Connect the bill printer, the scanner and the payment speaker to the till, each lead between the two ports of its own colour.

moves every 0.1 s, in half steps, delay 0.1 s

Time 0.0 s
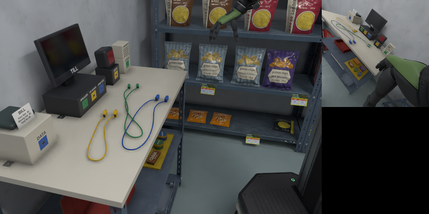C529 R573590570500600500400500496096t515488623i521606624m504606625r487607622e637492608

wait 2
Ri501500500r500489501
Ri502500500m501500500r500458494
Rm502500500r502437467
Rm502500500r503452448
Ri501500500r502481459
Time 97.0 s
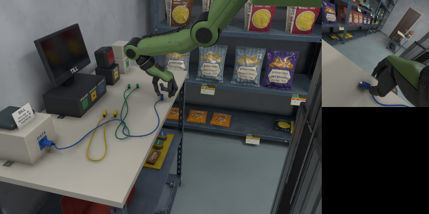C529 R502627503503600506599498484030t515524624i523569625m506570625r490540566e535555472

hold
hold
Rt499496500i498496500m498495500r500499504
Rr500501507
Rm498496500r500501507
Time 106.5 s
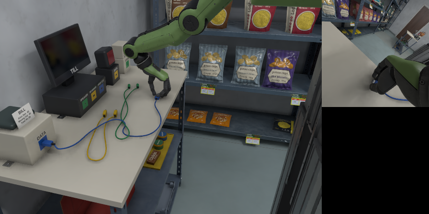C529 R495631513493600501600507494018t516531624i521565625m504565625r489547617e525547478

R500498500503506498500r498505501
R502498499505514497500r498502501
R501498497506518494500r499498501
R501498497504518495500r501495500
R500498493502514496500r502494500
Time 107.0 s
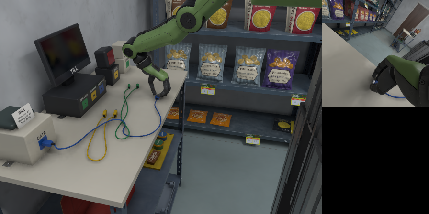C529 R495631513496600504599505486018t516531624i521565625m504565625r487551617e523544479

R498500489r502494499
R498502487r501496498
R498502487500500500500r501500498
R498502487r500504500
R498504487
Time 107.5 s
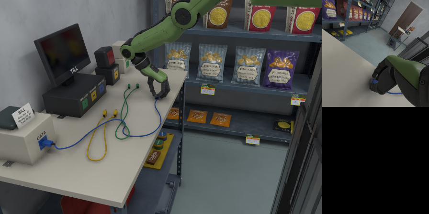C529 R495631510498600505598503480018t516531624i521565625m504565625r489543615e520542478

R498506489r499503501
R497504492
Rr499502501
Rr499503502
Rr499504503
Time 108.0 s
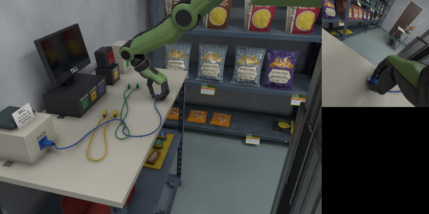C529 R494632508498600505598503480018t516531624i521565625m504565625r489547616e520543477

Rr499505503
hold
Rr500504502
Rm501498499r501503502
Rt499505500i502497500m502500500r502490486
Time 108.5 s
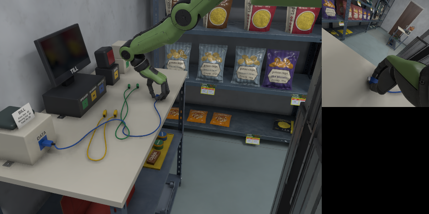C529 R494632508498600505598503480019t516531624i521565625m504565626r488549617e519543477

Rm502500500r502487458
Rt499500500i502497500r501494452
Rt501507498m500496499
Rt502519493i499493497m500491496
Rt504529487i498488495m500487494r500500497
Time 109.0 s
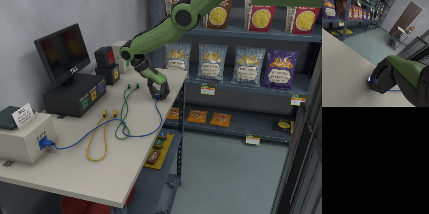C529 R494632508498600505598503480016t515533625i524563625m506565625r490539568e520543477

Rt504530487i497486495m500486494r500500497
Rt503528487r500500497
Rr500500497
Rr500500497
Rr500500497
